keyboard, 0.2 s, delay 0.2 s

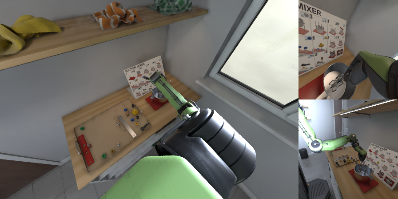R 87 613 600, 1 100 5, 51 -5 86, 0, tips 15 36 124, 16 54 126, 7 45 63, -10 43 55. Base. Head -41 53. Camera 800, 0 80 61, 100 0 0

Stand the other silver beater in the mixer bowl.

> a1 f12 s1 q1
